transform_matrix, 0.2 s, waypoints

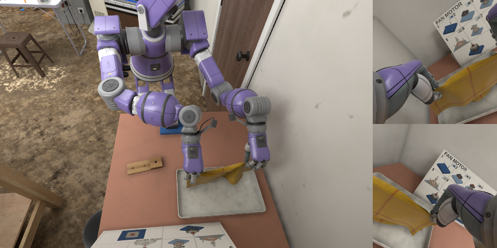R 691 40 936, 13 -3 -99, 98 -18 13, 2, tips 14 36 123, 18 49 125, 4 56 123, -12 47 122. L 706 246 948, 13 -1 -99, -99 9 -13, 1, tips 17 -31 124, 23 -46 124, 5 -47 125, -13 -47 122. Base. Camera 914 -86 1564, -57 20 -80, 25 97 6
right matrix: 0.179 0.976 0.127 0.691 0.984 -0.178 -0.026 0.040 -0.002 0.130 -0.992 0.936; gripper: 0.002; thumb: 0.014 0.036 0.123; index: 0.018 0.049 0.125; middle: 0.004 0.056 0.123; ring: -0.012 0.047 0.122
left matrix: -0.093 -0.987 0.135 0.706 -0.996 0.092 -0.009 0.246 -0.004 -0.135 -0.991 0.948; gripper: 0.001; thumb: 0.017 -0.031 0.124; index: 0.023 -0.046 0.124; middle: 0.005 -0.047 0.125; ring: -0.013 -0.047 0.122
base: 0.000 0.000 0.000

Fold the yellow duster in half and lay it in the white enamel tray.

right matrix: 0.179 0.976 0.127 0.688 0.984 -0.177 -0.026 0.039 -0.003 0.130 -0.992 0.937; gripper: 0.000; thumb: 0.016 0.051 0.118; index: 0.019 0.037 0.121
left matrix: -0.093 -0.987 0.135 0.702 -0.996 0.092 -0.010 0.246 -0.003 -0.135 -0.991 0.950; gripper: 0.000; thumb: 0.016 -0.048 0.119; index: 0.020 -0.037 0.120; middle: 0.005 -0.042 0.122; ring: -0.013 -0.047 0.121
